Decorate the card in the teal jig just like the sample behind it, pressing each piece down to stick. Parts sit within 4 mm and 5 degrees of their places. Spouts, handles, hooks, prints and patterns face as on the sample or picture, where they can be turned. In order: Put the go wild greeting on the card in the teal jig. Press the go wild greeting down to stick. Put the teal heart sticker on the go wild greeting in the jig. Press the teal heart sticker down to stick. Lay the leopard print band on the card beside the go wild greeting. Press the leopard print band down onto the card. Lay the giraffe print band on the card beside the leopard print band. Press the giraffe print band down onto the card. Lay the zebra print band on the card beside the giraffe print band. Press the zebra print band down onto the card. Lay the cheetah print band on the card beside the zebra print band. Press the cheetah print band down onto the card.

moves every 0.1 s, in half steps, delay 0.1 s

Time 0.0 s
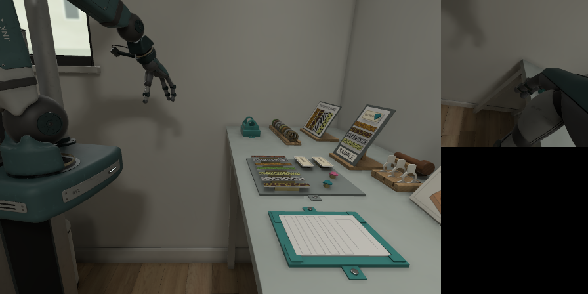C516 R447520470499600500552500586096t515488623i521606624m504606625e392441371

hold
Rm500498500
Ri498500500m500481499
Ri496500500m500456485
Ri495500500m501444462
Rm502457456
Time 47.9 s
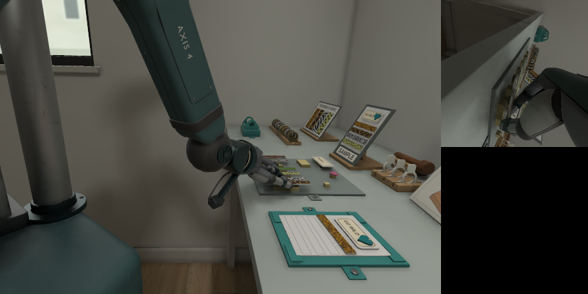C516 R537555382587549506495496600004t515533625i515560626m506544569e463451317

R504466472511516522500
R507476457517524532500
R512478443524534542500
R515476433529542548500
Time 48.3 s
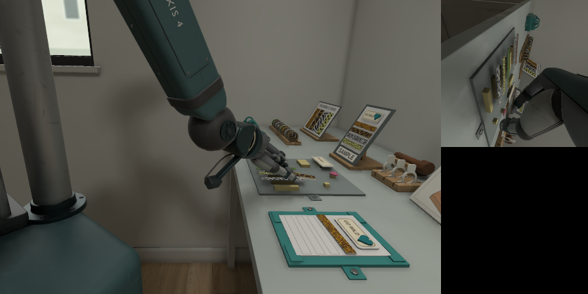C516 R538548376579562502508487599004t515533625i515560626m506544569e457446310

R514474426532548551500
R516476425533552550500
R517482424534556547500
R518486421532558546500
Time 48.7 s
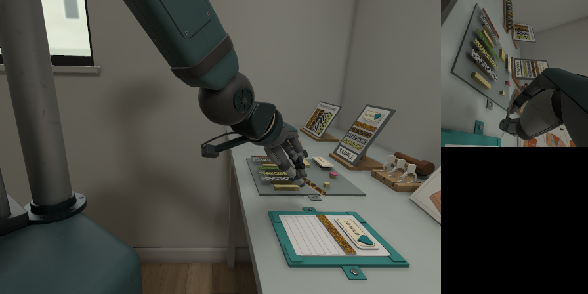C516 R539544361550586497548475585004t515533625i515560626m506544569e450442300

R517490419534560545500
R517494419534564542500
R517498419535564539500
R513502422532564536500
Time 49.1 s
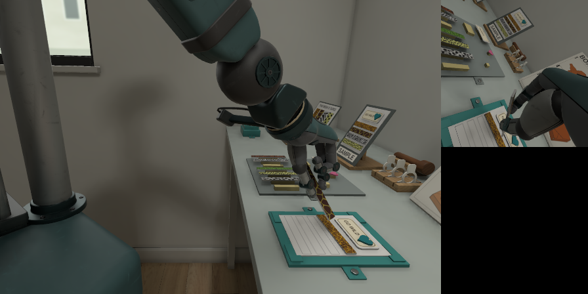C516 R541542345519598505586481548004t515533625i515560626m506544569e447441295

R512502433526556528500
R510506447521544521500
R507516467514528512500
R503524485508514507500
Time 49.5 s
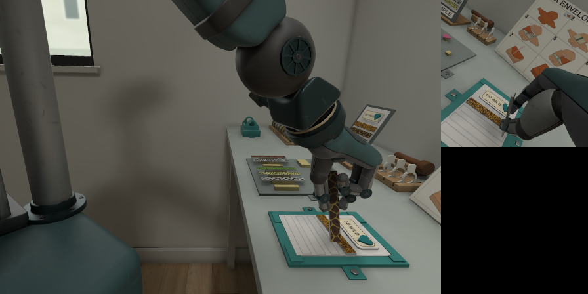C516 R543543333503597522600496506004t515533625i515560626m506544569e446441292

R502522506505506504500
R501520522506502501500
R501518527504500499500
R499522528504500499500t499503499i501497499
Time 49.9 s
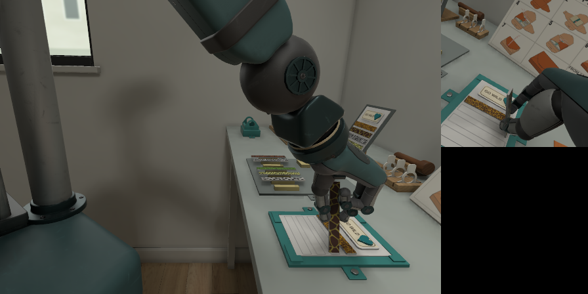C516 R543547333501596527600499499004t515533625i515560626m506544569e450441294

R498524527504500499500
R498528524504500499500
R499528516
R499524506
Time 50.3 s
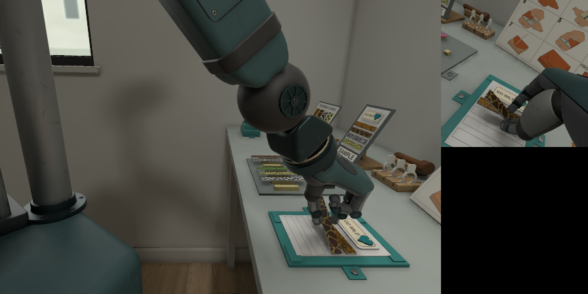C516 R543553339501595531600499499004t514533624i516560625m506544569e454443296

R498516501
hold
hold
hold
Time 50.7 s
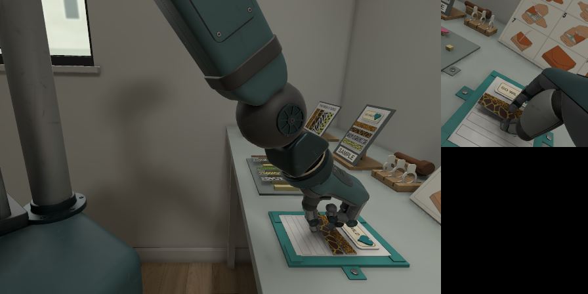C516 R543556340502595531600498500004t514533624i516560625m506544569e457444297

R500500500506506501500t501506498i500495498m500500499
R499500498510510500500t501507498i500494498m500500497
R499500498507508500500i501493498
Rt501505499i501495499
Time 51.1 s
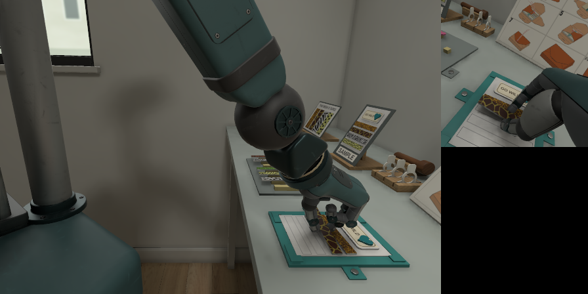C516 R543556340503594534600499496003t514534624i516560625m506544568e457444297

Rt500502500i500498500m500500501
Rt500499500i500501500m500500502
Rt500497500i500503500
Rt500497500i500503500
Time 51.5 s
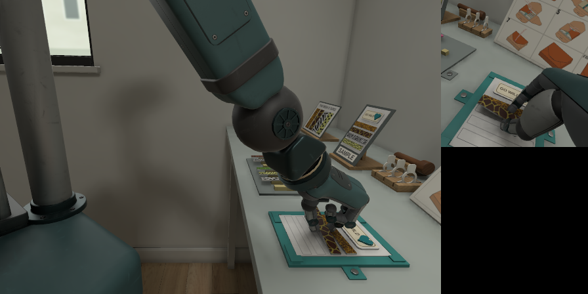C516 R543556340503593536600499494004t514533624i516560626m506544568e457443297

hold
Rt500498500m500500502
Rt501498500i500501500
Ri499501500m500500502
Ri499501500m500500502
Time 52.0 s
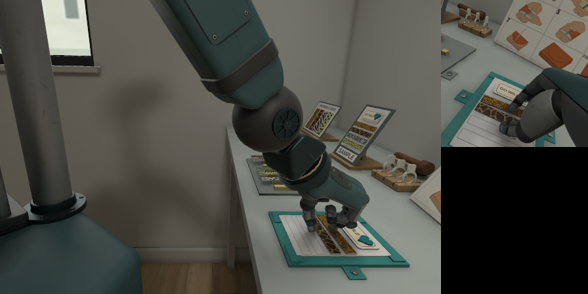C516 R543556340503593536600499494009t514529624i516564626m507544570e457443297

Rm500500502
Ri500501500m500500502
R498498501m500500502
R500494500
R500490500m500500502
R500492500
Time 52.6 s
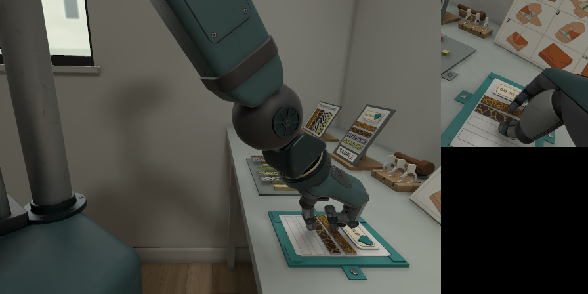C516 R543555340503593536600499494010t515529624i515565626m507544573e457443297

hold
hold
Rt500505500i500494500
hold
Rt500505500i500494500
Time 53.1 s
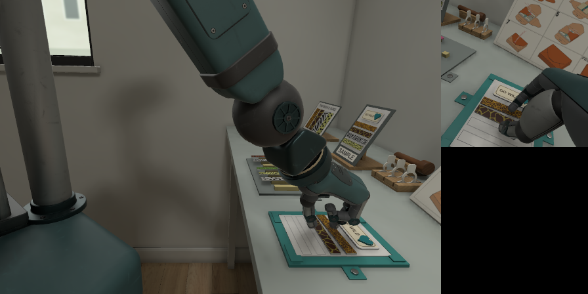C516 R543555340503593536600499494007t515531624i515563626m507544575e456443297

Rt500505500i501494500
Rt500504500i501494500
Rt500504500i501494500
Rt500505500i501494499
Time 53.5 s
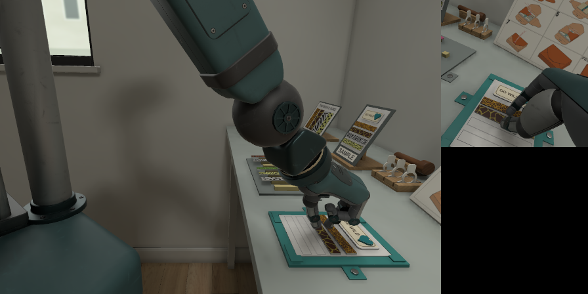C516 R543555340503593536600499494000t515536624i516555626m507544575e456443297

Rt500505500
Rt500505500
Rt500503499i500497499m500500499
Rt500504498i500494498m500500497
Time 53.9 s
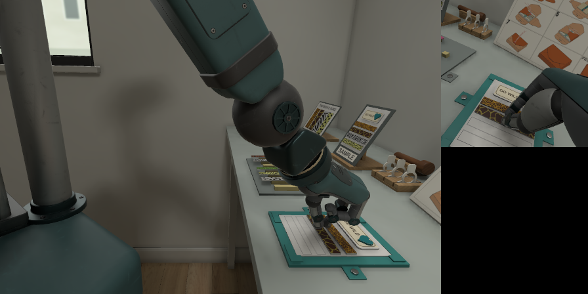C516 R543555340503593536600499494000t515540625i517552626m507544575e456443297

Ri501494498
Rm500500497
Rm500500497
R494502499m500500497
R492506499
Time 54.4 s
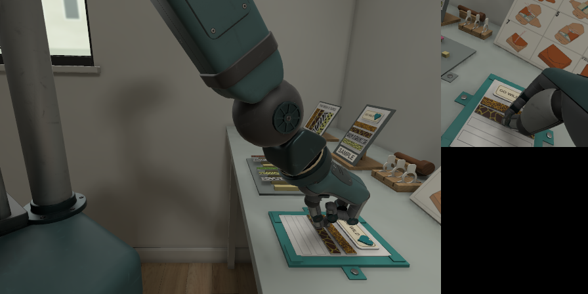C516 R543555340503593536600499494000t515540624i517551625m507544571e456443297

R494510499
R497514500500500500500
R500512500i501496499
R500510500m500500499
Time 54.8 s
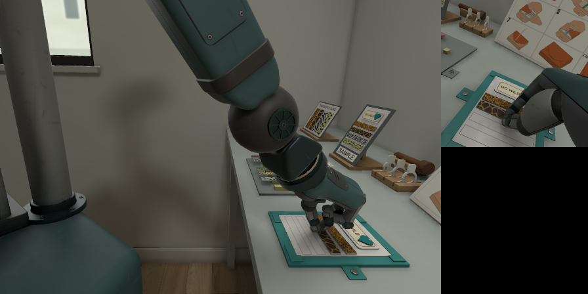C516 R542557340503593536600499494000t515540624i517550625m507544569e457443297

Rt500504499i500497499
R498510501i500498499
hold
R497510500t501504498
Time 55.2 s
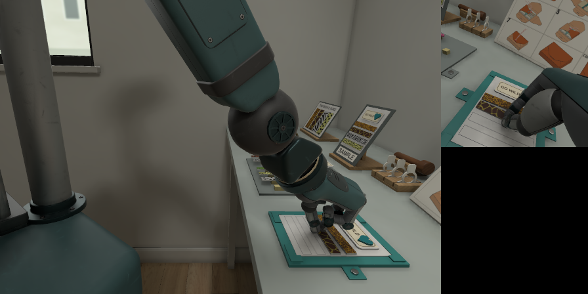C516 R542557340504593536600498494000t515539625i517550625m507544568e457443297

R497508500
R498498501i500499500
R498484504498498501500
R498462514496492498500t500503499i501498499
R498446524494486495500
